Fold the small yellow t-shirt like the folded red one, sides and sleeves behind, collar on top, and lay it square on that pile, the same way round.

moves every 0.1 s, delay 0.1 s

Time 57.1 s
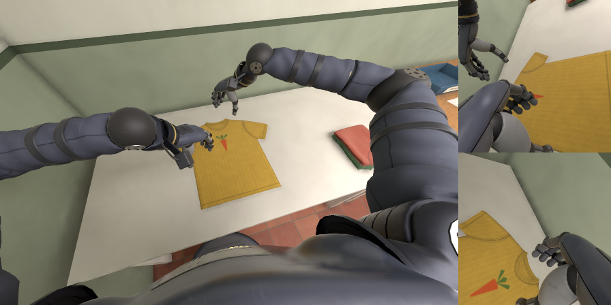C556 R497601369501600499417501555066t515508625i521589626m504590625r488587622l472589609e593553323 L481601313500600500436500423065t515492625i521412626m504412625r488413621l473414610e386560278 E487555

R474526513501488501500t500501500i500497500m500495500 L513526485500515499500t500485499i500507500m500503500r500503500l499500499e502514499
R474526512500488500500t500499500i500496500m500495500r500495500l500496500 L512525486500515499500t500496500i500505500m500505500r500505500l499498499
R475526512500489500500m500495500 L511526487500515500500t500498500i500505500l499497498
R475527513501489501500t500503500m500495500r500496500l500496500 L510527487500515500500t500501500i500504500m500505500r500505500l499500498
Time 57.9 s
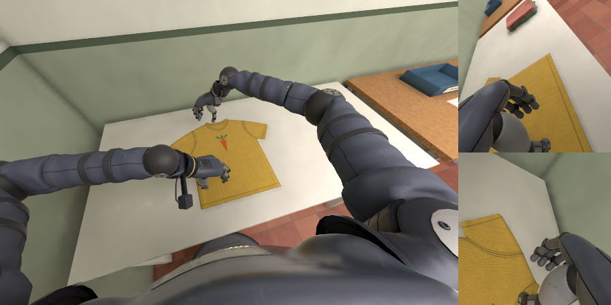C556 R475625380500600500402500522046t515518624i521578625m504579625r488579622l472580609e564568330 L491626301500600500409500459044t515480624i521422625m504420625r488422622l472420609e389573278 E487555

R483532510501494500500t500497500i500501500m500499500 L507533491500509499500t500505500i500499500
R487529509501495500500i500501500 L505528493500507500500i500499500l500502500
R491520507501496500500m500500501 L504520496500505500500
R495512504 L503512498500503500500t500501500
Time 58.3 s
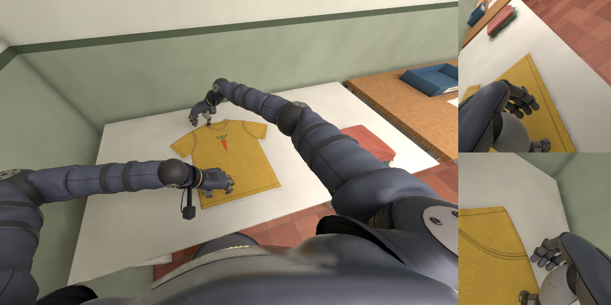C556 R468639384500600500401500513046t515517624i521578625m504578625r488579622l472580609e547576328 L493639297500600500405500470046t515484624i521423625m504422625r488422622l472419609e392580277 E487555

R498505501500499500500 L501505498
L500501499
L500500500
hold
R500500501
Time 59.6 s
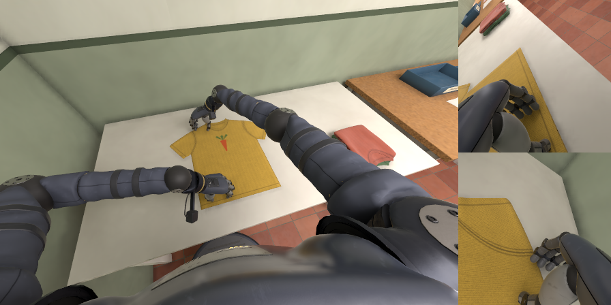C556 R467646385500600500401500511047t515516624i521578625m504578625r488579622l472580609e539579325 L494648297500600500404500472047t515484624i521422625m504422625r488422622l473420609e393585276 E487555

R500504500 L500506500
R500504500
R500504501 L499504500
R500503501 L499503500
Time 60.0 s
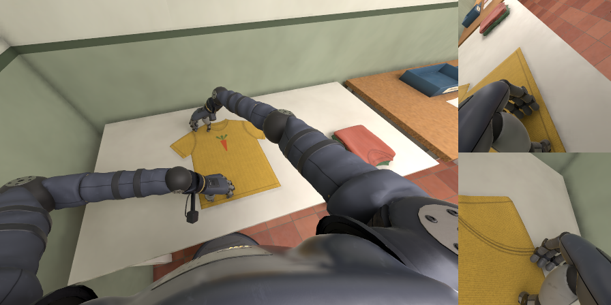C556 R467648385500600500401500511047t515516624i521578625m504578625r488579622l472580609e538580325 L494648298500600501404501472047t515485624i521423625m504423625r488422622l473420609e393586276 E487555

R500503500 Li500498500
R500503500 Lt500499501m499498501
R500503500
R501504500i500499500
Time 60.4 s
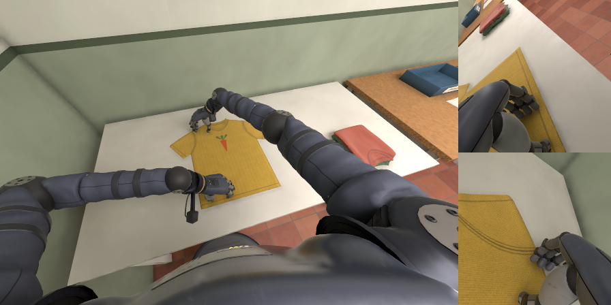C556 R467648385500600500401500511047t515516624i521578625m504577625r488579622l472580609e537581325 L494648297500600500404500472047t515484624i521423625m504423625r488422622l473420609e393586276 E487555

R501504500500500500500 L500503500
hold
Rm500501500 Li501499501
Rt500501501
Lm501499500
Lt500499499
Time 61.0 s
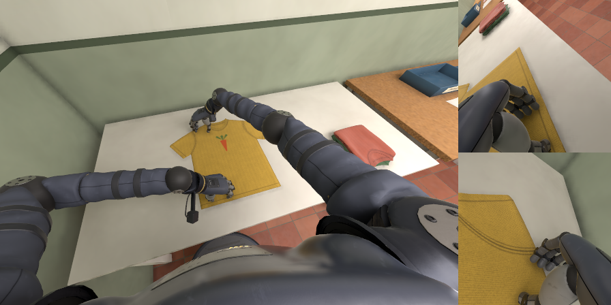C556 R467648385500600500401500511047t515516624i521578625m504577625r488579622l472580609e537581325 L494648297500600501404500472047t515484625i521422626m503422625r488422622l473420609e393586276 E487555

Rt500504500i500498500m500499500r500493500l500494500 Lt500496499i500503499m500501500r500507500l500507500
Rt501511498i500494499m500497499 Lt501491499i500505499m500503500
Rt501518497i500491499m500495499l500495500 Lt501487498i500507499m500504499
R500503500i500492499m500495499r500497500l500497500 Lt501488498i500506499
R500503501t501514497i500492499m500495500r500497500l500497500 Lt501486497i500508499m500505499r500502500l500502500
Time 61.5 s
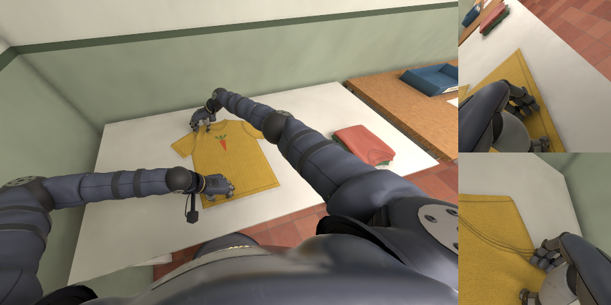C556 R467649385500600500401500511035t516523624i521573625m504575624r488572622l472575609e537581325 L494648297500600501404500472037t515477624i521426625m504425625r488428622l472426609e393586276 E487555

Rt500506499m500495500r500495500l500495500 L499503500t501493499m500504500r500503500l500503500
R501503500t499500500i500498500r500495500l500495500 L499503500t500499500i500504500r500504500l500504500
Rt499496502r500495500l500495500 Lt500504502r500504500l500504500
R501504500t499495502i500501501m500499501l500496500 Lt499505502m500501501r500503500l500503500
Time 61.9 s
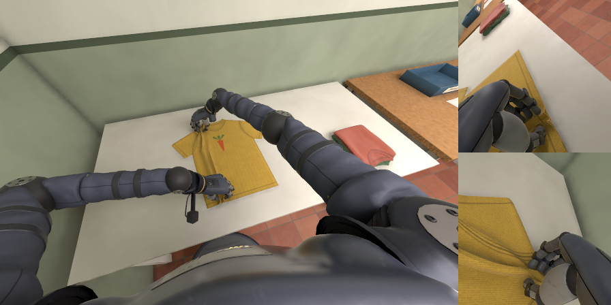C556 R467649385500600500401500511017t516535622i521566624m504569624r488567622l472570609e537581324 L494648297501600501404501472021t516467622i521432624m504430624r488431622l472429609e393586276 E487555

Rt499495502r500498500 Li500500501r500503500l500502500
Rr500498500 L498504500t500504501l500502500
Rm500499500r500498500l500498500 Lr500502500l500502500
Rt499496501r500499500l500499500 Lr500501500l500501500
Rt499493501i500503501m500501500r500503500l500503500 L498503500t500504500i500498500r500497500l500497500
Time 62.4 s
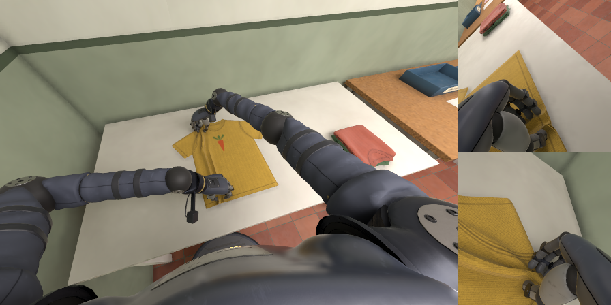C556 R467649385500600500401500511019t516532623i521566624m504567625r488563622l472565609e537581325 L494648298501600501404501472024t515471623i521433625m504431625r488435622l472434609e393586276 E487555

Rt499491502i500505501m500504501r500508500l500508500 Lt500506501i500497500m500498500r500494500l500494500
Rt499491502i500505501r500508500l501509500 L499504500t500506501i500497500r500493500l500493500
Rt499491501i500506500m500504500 Lt500505501i500497501m500498501
Rt500491501i500504500m500503500 Lt500506501i500496501
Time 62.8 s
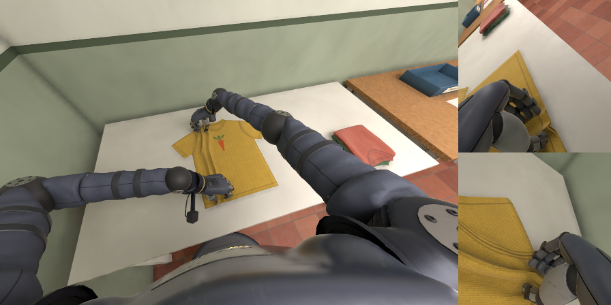C556 R467648385500600500401500511026t515528624i521569625m504570625r488570622l472573609e537581325 L494648298500600501404501472028t515474624i521431625m504430624r488429622l472427609e393586276 E487555

Rt500490500i500504500 Lt500506501m500498501
Rt500491501m499500500 Lt500506501i500496501
Rt500501500i500501500r500496500l500495500 L499503501t500498500i500501500m499500500r500507500l500507500
Rt501511498i500495499m500497499 Lt501493499i500504500m500502500
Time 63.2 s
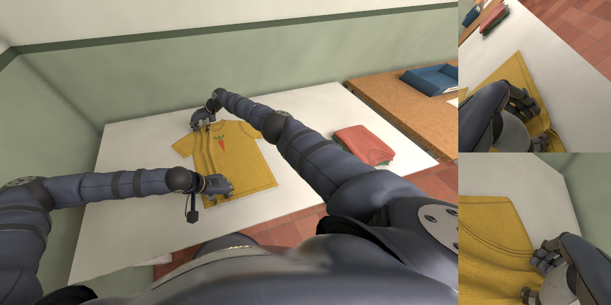C556 R467649385500600500401500511035t515523624i521572625m504572625r488571622l473574609e537581325 L494648298500600501404500472033t515477624i521430625m504429625r488428622l472426609e393586276 E487555

Rt502521495i500490498m501495499 Lt501487497i500506498m500503499
R501504500t503527491i500486497m501493498 Lt501488497i500506498m500503499
Rt502524491i500487497m500494498r500499500 L499503500t501485496i500508498m500504499r500502500l500501500
R501503500t501513495m500495499r500497500l500497500 L499503499t501490497
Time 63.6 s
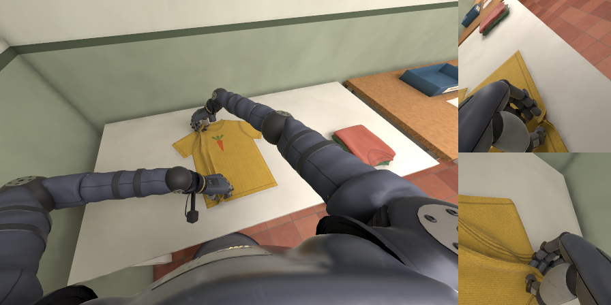C556 R467649385500600500401500511004t517545618i521562623m504566623r488568622l473569609e537581324 L494648297500600500404500472016t516465622i521435624m504432624r488435622l472433609e393586276 E487555

R501503500t500503500i500496499m500498500r500496500 L499503499i500505499m500503500l500501500
R501504500t499499502i500497500m500499501r500496500l500496500 Lt500499500i500503500r500502500l501502500
Rt499495503i500499501r500497500l500497500 L499504500t500503502i500501501m500500501l501503500
Rt499494503i500500501m500500501r500497500l500497500 Lt500505502i500500501r500502500
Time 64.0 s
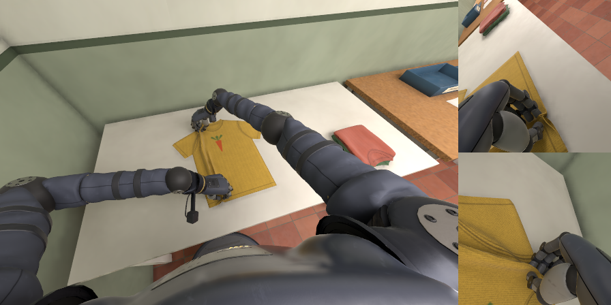C556 R467649385499600500401499511003t517545620i521561623m504564623r488564622l473566609e537581324 L494648298501600501404501472007t516459620i521439624m504436623r488437622l472435609e393586276 E487555

R501505500t499494502i500501501 Lt500506502i500499501r500502500l500502500
Rt499494502i500502501r500498500l500498500 Lr500502500l500502500
Rt499495502m500501501l500499500 Lt499504502i500498501m500499501l500501500
Rt499493502i500503501r500502500l500501500 L498504500t499505502i500497501r500499500l500498500
Rt499494502i500504501m500502501r499500500l499500500 Lt500503501m500498501r500501500l499500500
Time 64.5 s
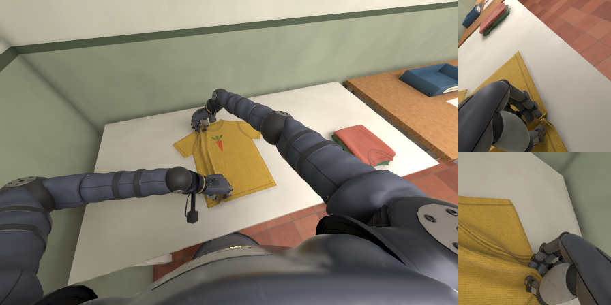C556 R467649385499600500401499511008t516539622i521561624m504563624r488561622l473563609e536581325 L494648298501600501404501472013t515465623i520439624m504436624r488439622l473437609e393586276 E487555

Rt500499501i500501501m500501501r500499500 L499504500t500496499i500502500m500501500l500501500
R501505500t500504499i500499500m500499500l500499500 L499503500t501490497i500505499m500502500
Lt501490497
R501505500t501510497i500495499m500497500r500499500l501499500 Lt502485494i500508497m500504499r500501500l500501500
Rt501512495i500494498m500497499 L499504500t502487495i500509497m500504499l500501500
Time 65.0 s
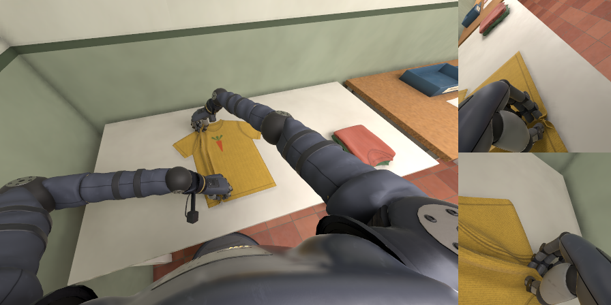C556 R467649385499600500401499511007t516540622i521561624m504563624r488560622l472563609e537581324 L494648297500600501404501472005t516459621i520441624m504438624r488440622l473438609e393586276 E487555

Rt502519491i500490496m500495498l500499500 Lt503481491i500512495m500505498r500501500
R502504500t502520490i499489496m500494498r500499500l500499500 Lt503480490i500513495m500505498r500501500l500501500
Rt503521489i499487496 Lt503479490i499514495m500505498r500502500l500502500
Rt503521489
R501505500t503522489m500494498r500499500l500499500 L499503500i499515495m501505499
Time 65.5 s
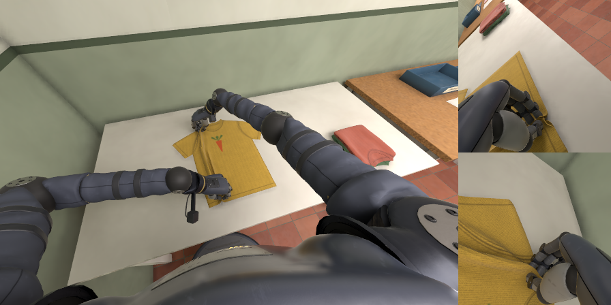C556 R467649385499600500401499511001t516544621i521560624m504560624r488559622l472561609e537581324 L494648298501600501404501472000t516456621i521441624m504441623r488442622l472440609e393586276 E487555

Rt503523489i500486495r500498500l500498500 Lt503479489i500516494r500501500l500501500
Rt503523488 Lt503478489i500517494m501506498r500501500l500501500
Ri499485495m501493498 L499504500r500502500l500502500
R501505500t503524488r500498500l500499500 Lm500506498
